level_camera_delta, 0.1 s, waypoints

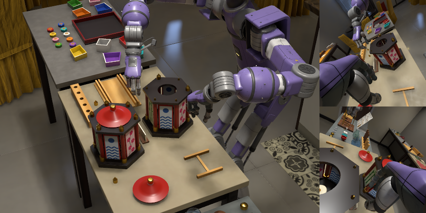R -112 1115 1552, 1 100 0, -7 0 -100, 31, tips 15 24 124, 23 70 125, 6 70 125, -10 40 66. L 124 1048 1289, 0 100 0, 69 0 -72, 32, tips 15 -23 125, 24 -70 126, 7 -70 126, -10 -40 66. Base. Camera 1270, -1 61 79, 100 2 0

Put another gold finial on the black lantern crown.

R479548515500497500501t500500500i501499500m500500500r500500500 L499500501500498500499t500500500i500500500m500500500r500499498 B500500500
